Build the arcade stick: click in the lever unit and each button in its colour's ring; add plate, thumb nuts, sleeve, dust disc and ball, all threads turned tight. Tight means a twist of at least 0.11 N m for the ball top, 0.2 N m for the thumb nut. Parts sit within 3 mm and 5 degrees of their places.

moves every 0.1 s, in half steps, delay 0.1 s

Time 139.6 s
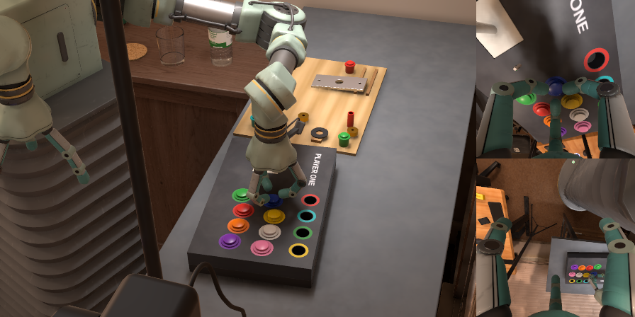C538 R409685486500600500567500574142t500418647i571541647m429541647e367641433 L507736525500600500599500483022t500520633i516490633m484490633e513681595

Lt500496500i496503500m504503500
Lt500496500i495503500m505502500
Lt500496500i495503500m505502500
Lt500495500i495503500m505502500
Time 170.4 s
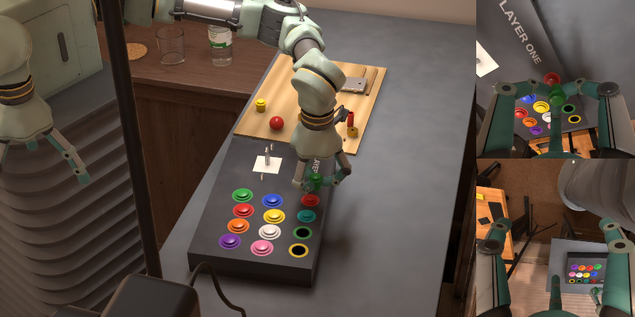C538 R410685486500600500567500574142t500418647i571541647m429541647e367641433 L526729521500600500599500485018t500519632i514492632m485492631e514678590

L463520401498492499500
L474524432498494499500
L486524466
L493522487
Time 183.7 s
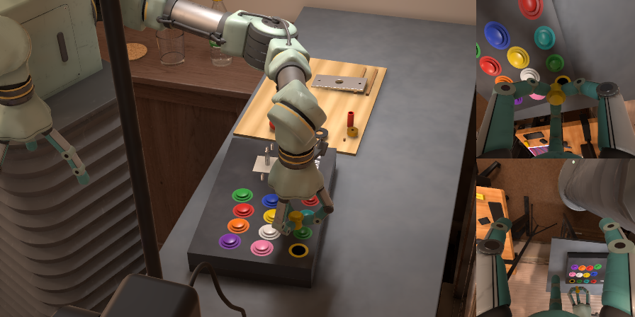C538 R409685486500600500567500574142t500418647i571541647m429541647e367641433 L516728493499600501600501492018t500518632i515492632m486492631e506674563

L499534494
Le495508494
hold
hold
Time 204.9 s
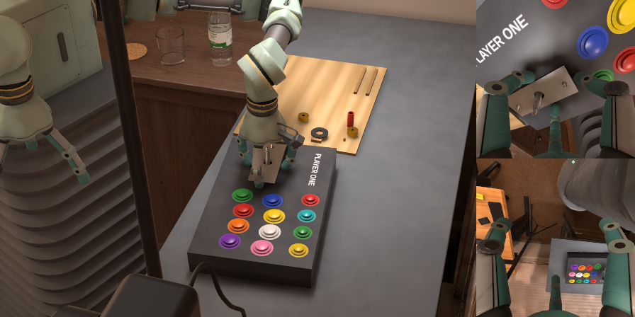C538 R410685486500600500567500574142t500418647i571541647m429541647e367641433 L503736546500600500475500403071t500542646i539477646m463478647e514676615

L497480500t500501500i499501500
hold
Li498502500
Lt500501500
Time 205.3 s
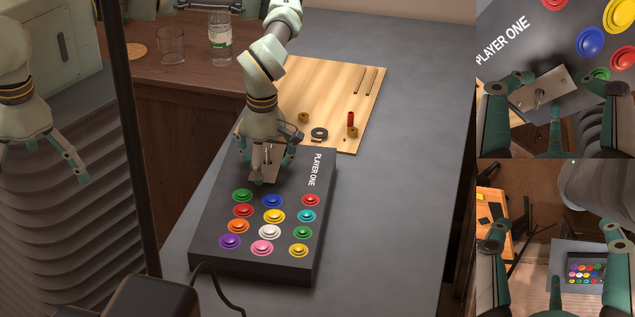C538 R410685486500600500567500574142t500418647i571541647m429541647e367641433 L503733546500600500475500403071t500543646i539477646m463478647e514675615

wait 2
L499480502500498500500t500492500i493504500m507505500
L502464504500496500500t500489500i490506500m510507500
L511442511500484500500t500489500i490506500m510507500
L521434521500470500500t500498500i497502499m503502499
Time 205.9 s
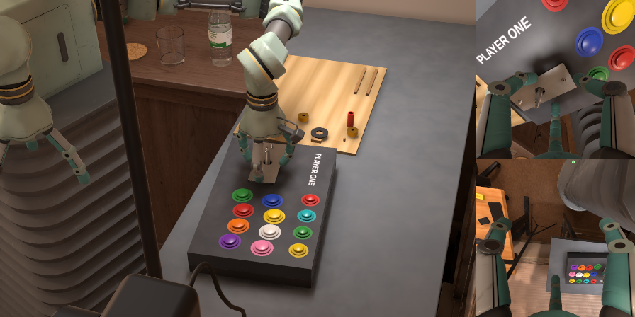C538 R410685486500600500567500574142t500418647i571541647m429541647e367641433 L503731546500600500476500403059t500537646i533481647m468481647e514674615

L530440530500458500500t500491498i488507497m512507496
L535454537501452498500t500499500i498501500m502501499
L536472538501450498500t500491498i489506497m511506497
L539484538501450498500t500500502i502499502m497498502
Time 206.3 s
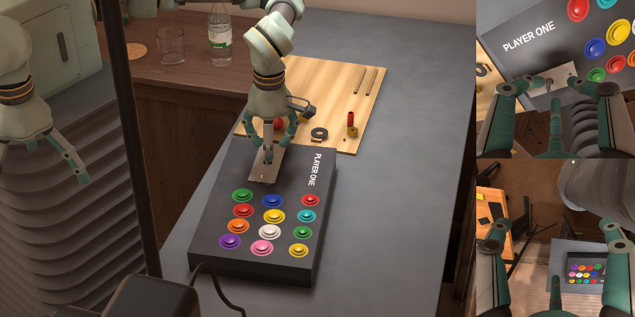C538 R410685486500600500567500574142t500418647i571541647m429541647e367641433 L507722550500600500494500400038t500529645i524487645m477487645e514669620

L538492536500450500500t500496499i494503498m506503499
L536498538500450500500t500503501i504498502m495497502
L536502538500448500500i503498501
L538504539500448500500t500503501
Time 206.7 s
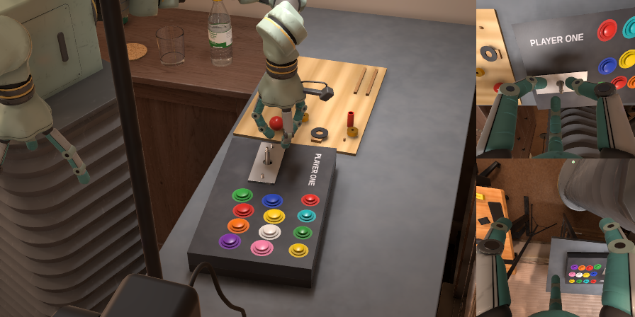C538 R410685486500600500567500574142t500418647i571541647m429541647e367641433 L514721555500600500522500402033t500526645i521488645m480488645e513669626

L539506538501448498500
L538508536501450498500
L538510536501450498500
L538512536500450500500
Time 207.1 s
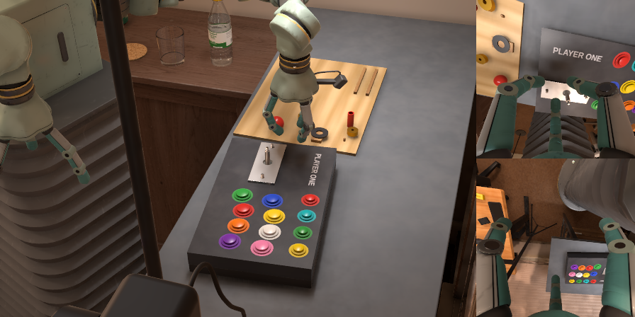C538 R410685486500600500567500574142t500418647i571541647m429541647e367641433 L520722561500600500549500413042t500529646i525486646m475486646e511669631

L536512538500450500500
L536514538498450499500
L536514538500450497500
L536516538501448498500
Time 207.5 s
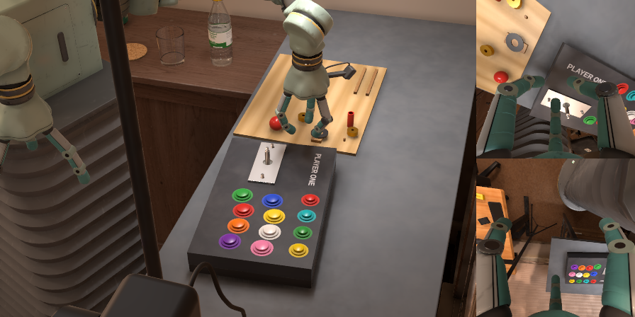C538 R410685486500600500567500574142t500418647i571541647m429541647e367641433 L527724567500600500571500429042t500529646i525486646m475486646e509670636

L538514536501448498500
L538514536500450500500
L536514535500450500500
L536516538500450500500
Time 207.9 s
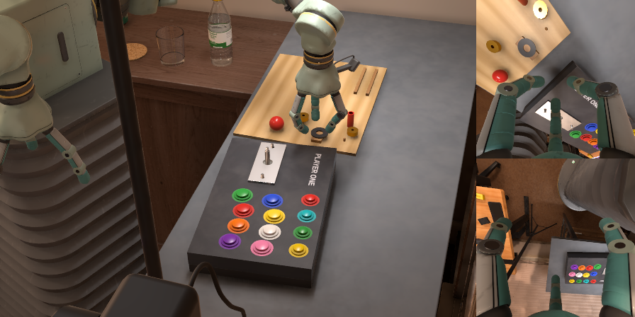C538 R410685486500600500567500574142t500418647i571541647m429541647e367641433 L533727573500600500588500452042t500529646i525486646m475486646e508671639

L536516538500450500500
L536518538501450498500
L536516535501450498500
L536516535501448498500
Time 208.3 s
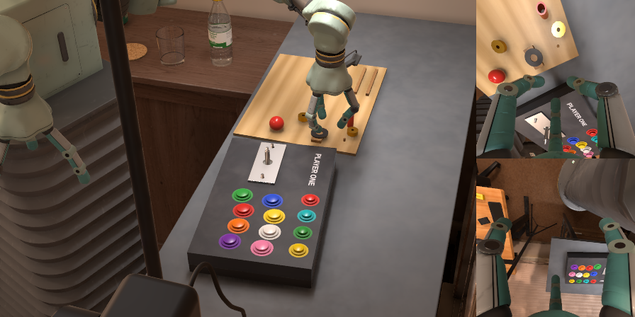C538 R410685486500600500567500574142t500418647i571541647m429541647e367641433 L538730578499600500597501474042t500529646i525486646m475486646e506672642

L538516536500448497500
L536518538498448499500
L536520538500450500500
L536522538500450500500
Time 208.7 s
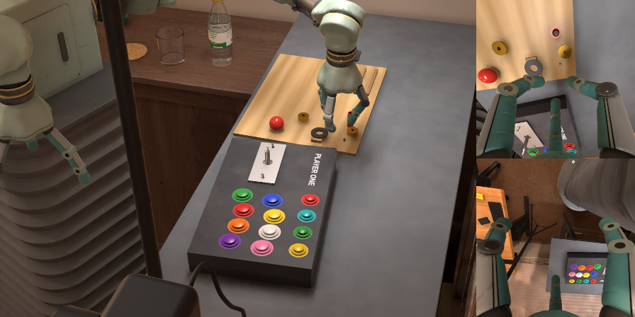C538 R410685486500600500567500574142t500418647i571541647m429541647e367641433 L545733585500600500600500506042t500529646i525486646m475486646e505673643

L536522535501450498500
L534524534501454498500
L525526527501462498500
L518526519500474500500
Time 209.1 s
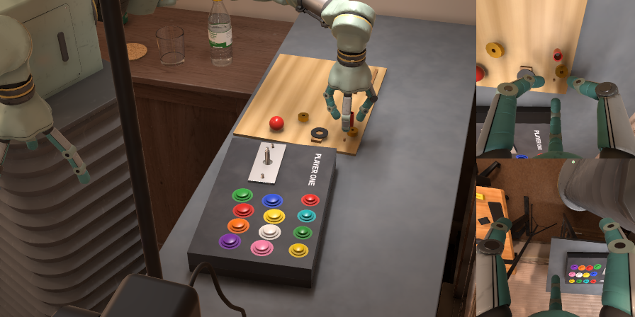C538 R410685486500600500567500574142t500418647i571541647m429541647e367641433 L552738591500600500594500533042t500529646i525486646m475486646e505675644

L508520509
L502510504
hold
hold
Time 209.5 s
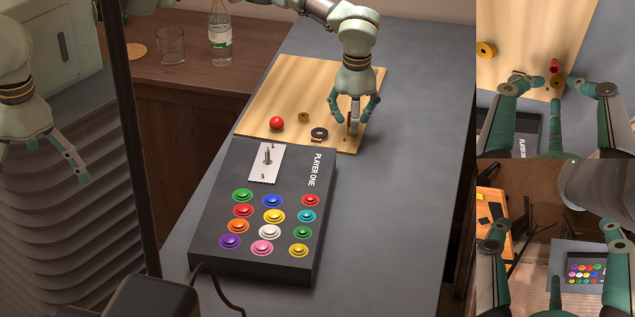C538 R410685486500600500567500574142t500418647i571541647m429541647e367641433 L554742593500600500590500543042t500529646i525486646m475486646e505677643

hold
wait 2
L497516500t500496500i496502500m504502500
L497530500
L497534500t500496500i496502500m504502500
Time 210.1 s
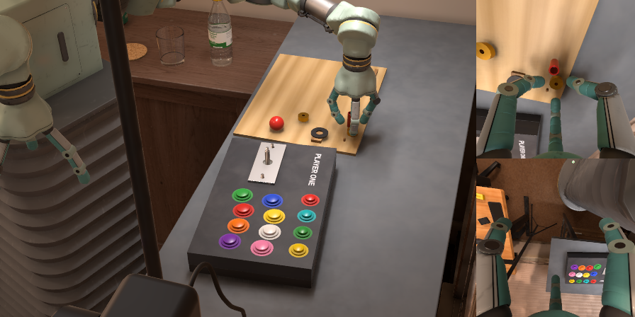C538 R410685486500600500567500574142t500418647i571541647m429541647e367641433 L554743593500600500590500543038t500527646i523486646m476486646e505677643

L497522500t500496500i496502500m504502500
L497510500t500496500i496502500m504502500
Lt500496500i496502500m504503500
Lt500496500i496503500m504503500
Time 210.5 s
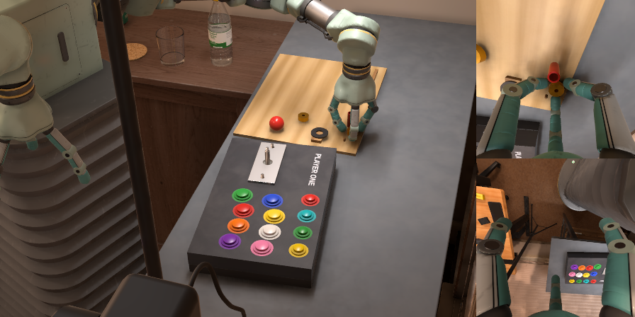C538 R410685486500600500567500574142t500418647i571541647m429541647e367641433 L554747593500600500590500543028t500522646i519489646m481489646e504679643

L496494499t500496500i496503500m504503500
L492484497501496498500t500498500i496503500m504503500
L485470493501492498500t500499500i499500500m501501500
L468458483500480500500t500495498i495503497m506503497
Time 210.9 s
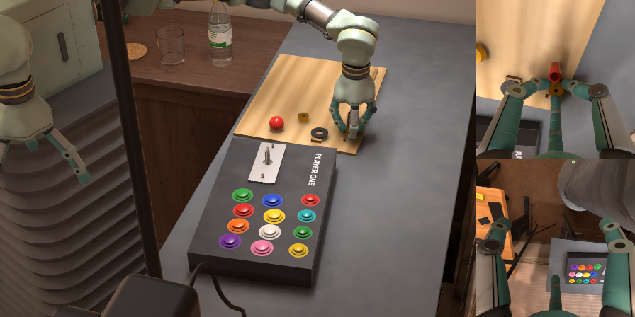C538 R410685486500600500567500574142t500418647i571541647m429541647e367641433 L554746593500600500590500544022t500520647i516491647m483490647e504679643

L446452471500468500500t500491496i490506494m511506494
L431452462500458500500t500488494i486508492m515508491
L422456458500452500500t500489495m514508492
L420460456500450500500t500492496i489506494m511506494
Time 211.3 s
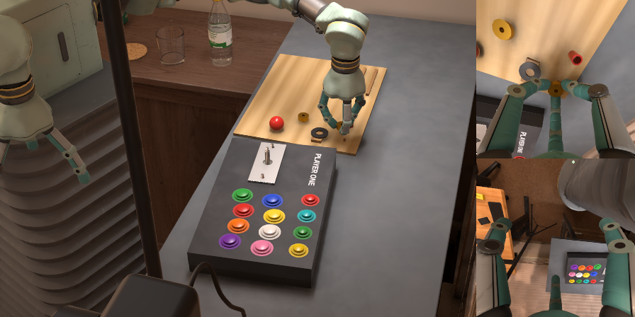C538 R410685486500600500567500574142t500418647i571541647m429541647e367641433 L547740589500600500581500558020t500518646i515491646m485491646e504677645

L418462455500450500500t500494497i491505495m508505496
L420464454500450500500t500493497i490505495m509505496
L420464454500450500500i491505496
L417466454500450500500i490505495
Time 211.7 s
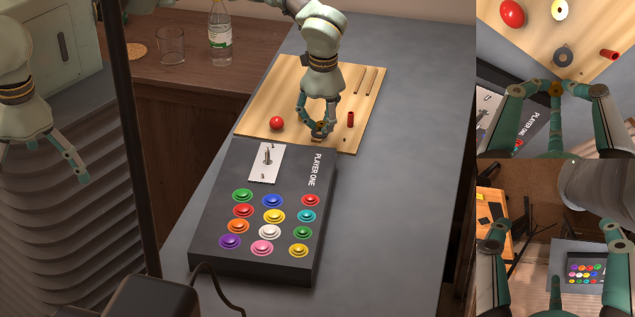C538 R410685486500600500567500574142t500418647i571541647m429541647e367641433 L534734581500600500562499578020t500519646i515491646m484491646e503676645

L418468455500450500500i491505496
L418468455499450502500
L418470455499450502500t500492497i490506495m511505495
L421474455499450502500t500493497m510505495
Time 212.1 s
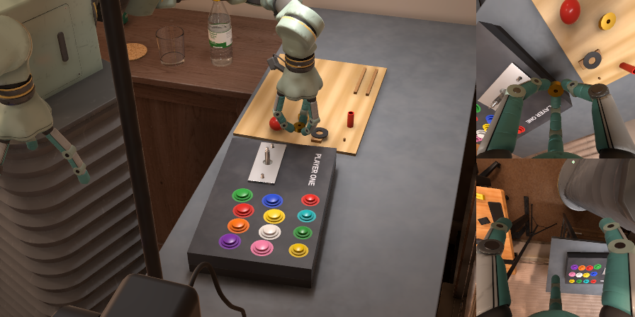C538 R410685486500600500567500574142t500418647i571541647m429541647e367641433 L522729574500600500539500592020t500519646i515491646m484491646e505678643

L424480457500454500500
L438492465500462500500i491506496m509505496
L454502478500472500500
L473512487
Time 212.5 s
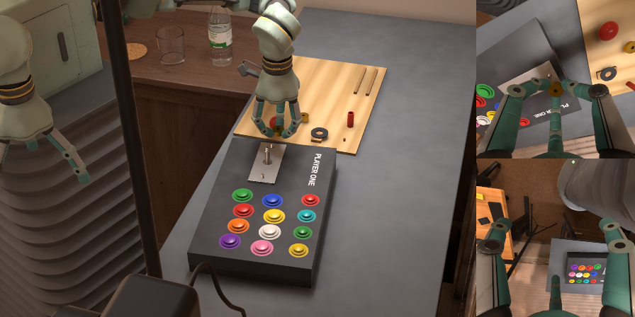C538 R410685486500600500567500574142t500418647i571541647m429541647e367641433 L511727567500600500515500599020t500519646i516491646m485491646e506681637

L486516495
L494512498
hold
hold
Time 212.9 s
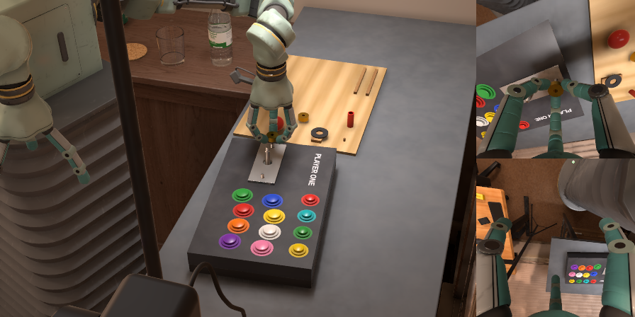C538 R410685486500600500567500574142t500418647i571541647m429541647e367641433 L508729566500600500511500599020t500519646i516491646m485491646e506683636

hold
L497498500
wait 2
L496502502
L496506502
L496510502
